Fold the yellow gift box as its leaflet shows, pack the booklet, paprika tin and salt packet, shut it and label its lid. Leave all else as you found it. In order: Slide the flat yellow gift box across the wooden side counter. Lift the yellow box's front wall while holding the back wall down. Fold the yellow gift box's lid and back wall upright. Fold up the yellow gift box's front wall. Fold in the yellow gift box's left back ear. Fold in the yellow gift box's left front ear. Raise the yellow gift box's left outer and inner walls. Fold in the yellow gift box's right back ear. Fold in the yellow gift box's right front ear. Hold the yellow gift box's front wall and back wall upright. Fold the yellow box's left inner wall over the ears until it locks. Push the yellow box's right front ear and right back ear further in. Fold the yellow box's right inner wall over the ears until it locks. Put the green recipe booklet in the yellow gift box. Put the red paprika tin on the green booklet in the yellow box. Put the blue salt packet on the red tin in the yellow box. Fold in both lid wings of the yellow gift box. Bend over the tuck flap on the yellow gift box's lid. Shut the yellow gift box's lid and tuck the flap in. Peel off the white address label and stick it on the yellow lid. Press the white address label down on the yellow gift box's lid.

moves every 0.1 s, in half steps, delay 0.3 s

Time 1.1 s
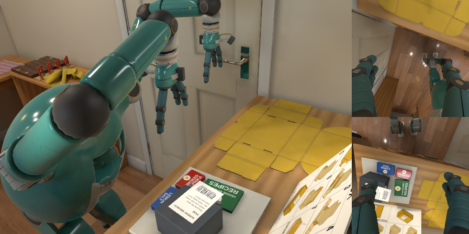C531 R488603426500600501538500592126t500425646i512574647m488574647e455562362 L524610512500600499462499407126t500575645i512426647m488426647e467565558

hold
R499494502e509506499 L500494500e504502506
R497482501e519512500 L498482499e511502512
R497468501e523508501 L498466499e514494515
R497454501499500497500e521496507 L499454502499500497500e513482513
R497442501e515486512 L497442501e506468506
R497448501e507480511 L497448501e501460503
R497458501e501474509 L498458499e496454501
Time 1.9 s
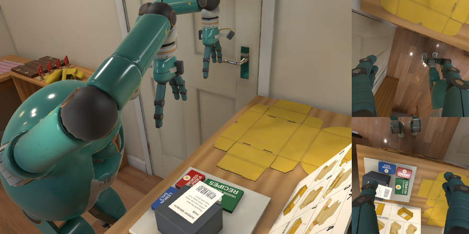C531 R488596426501600500538499592126t500425646i512574647m488574647e459563363 L524603512501600498462499407126t500575645i512426647m488426647e470564561

R499458502e497470508 L500458500e490448499
R499458502e495470509 L499458502501500498500e486444497
R497460501499500497500e493470508 L497460501e483440494
R500464500e491472508 L498464499e482438492
R501466498500500500500e490476511 L500466500e481434487
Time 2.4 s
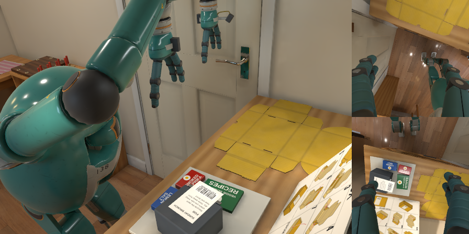C531 R487582426501600500539499592126t500425646i512574647m488574647e459555366 L523589512501600499462499407126t500575645i512426647m488426647e468550560

R503472499501500503500e490482511 L504472499499500502500e481430481
R506486500501500503500e488488511 L507486498e487436476
R508504496501500504500 L507502498501500503500e498466482
R505508498 L505508498e504494493
hold
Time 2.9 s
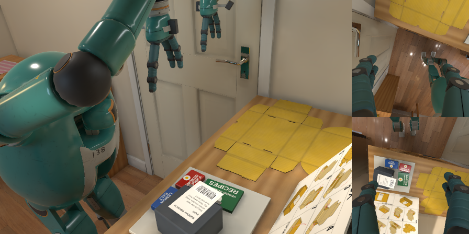C531 R488574426501600500539499592126t500425646i512574647m488574647e456549368 L523581512501600499462499407126t500575645i512426647m488426647e463532556

R499492502
hold
R504502499501496498500t500504500i500496500m500496500 Lt500496500i500504500m500504500
R537528498498480493500t500512500i500488500m500488500e498496499 Lt500488500i500512500m500512500
R568554498493462489500e497492503 Lt500488500i500512500m500512500
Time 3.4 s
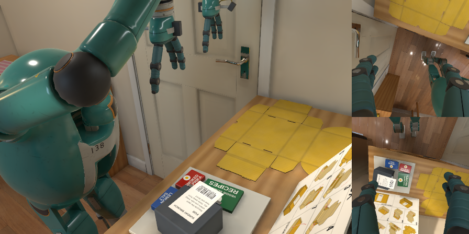C531 R488575426500600500539500592126t500425646i512574647m488574647e456550368 L524582512500600499462499407126t500575645i512426647m488426647e464531555

R581564498492456487500t500510499i500489499m500489499e502490513 Lt500490500i500511500m500511500
R583566499490454486500t500507499i500490499m500490499e509508516 Lt500493500i500511500m500511500
R583564499490452486500t500506500i500489500m500489500e518526521 Lt500494500i500511500m500511500
R585566500489454488500t500506500i500488500m500488500e523536525 Lt500494500i500511500m500511500
R585568500487454487500t500506500i500487500m500487500e523538527 Lt500494500i500511500m500511500
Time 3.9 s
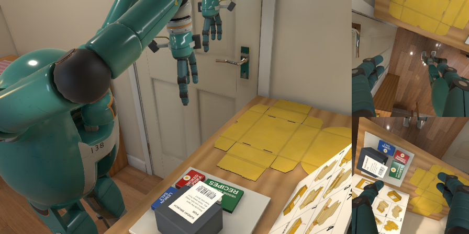C531 R505588425509600496508503600102t500439645i512558647m488558647e457550371 L524582512500600499462499407102t500561646i512441647m488441647e464531555

R585570500486454487500t500507500i500488500m500488500e522540529 Lt500493500i500511500m500511500
R585564500484454486500t500508500i500488500m500488500e520540534 Lt500492500i500511500m500511500
R582566501483456488500t500509500i500488500m500488500e521546539 Lt500492500i500512500m500512500
R582568501482456490500t500509500i500488500m500488500 Lt500491500i500512500m500512500
R578564499482458492500t500509500i500489500m500489500 Lt500491500i500512500m500512500
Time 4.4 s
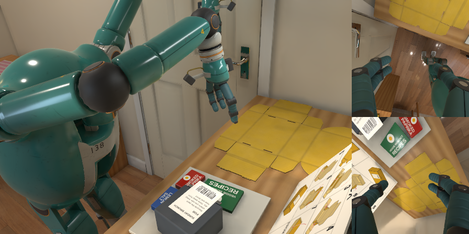C531 R529607424522597490466517593075t500449646i512541647m488541647e464561379 L524582512500600499462499407076t500551646i512458647m488458647e464531555

R551538500487474494500t500509500i500495500m500495500 Lt500491500i500505500m500505500
Rt500512500i500495500m500495500 Lt500490500i500506500m500506500
Rt500512500 Lt500488500
Rt500501500i500499500m500499500 Lt500492500i500501500m500501500
Rt500506499i500493499m500493499 Lt500493498i500507498m500507498
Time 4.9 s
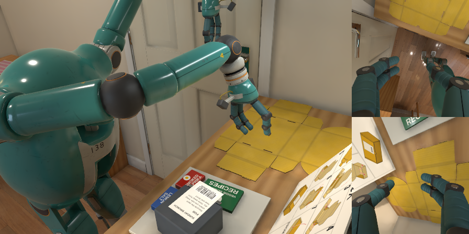C531 R545620424530594486443530577049t500462646i512528647m488528647e467569389 L524582512500600499462499407051t500538646i512470647m488470647e464531555

Rt500504500i500499500m500499500 Lt500496500i500501500m500501500
Rt500508499i500496499m500496499 L501500496496498501500t500492498i500506499m500506499
Rt500515496i500491497m500491497 L503502491490494499500t500487497i500509498m500509498
Rt500502500i500500499m500500499 L505502485482488496500t500499500i500498500m500498500e496508511
Rt500498501i500504501m500504501 L510502478476484496500t500504501i500496501m500496501e493508514
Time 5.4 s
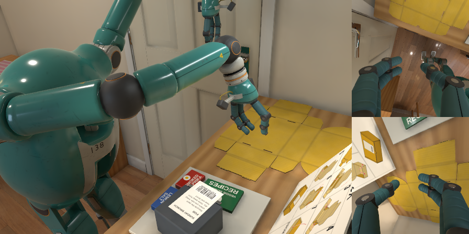C531 R545620424531594486444530577035t500472645i512524646m488524646e467569388 L524582511500600498463498407035t500527645i512475646m488475646e464531555

L514500471470480496500e494512517
L517496463463476496500e492514523
L521494458456470498500e493518525
L524484455450464498500e490522528
L531478453444460502500e492526529
